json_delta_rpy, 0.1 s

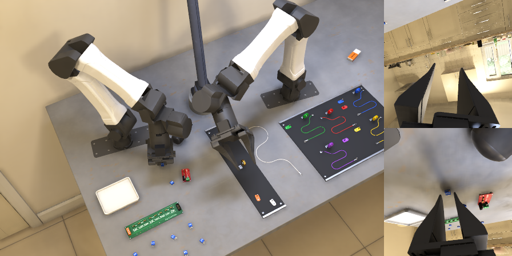R 187 -200 19, 38 -12 -92, 23 97 -3, 22. L 348 0 159, 94 3 -34, 13 89 43, 45. Camera 849 -293 1136, -55 16 -82, 31 95 -2

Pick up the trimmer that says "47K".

{"right": {"position": {"x": 0.4, "y": 0.8, "z": -0.9}, "rotation": {"roll": 0.2, "pitch": -0.1, "yaw": 0.0}}}
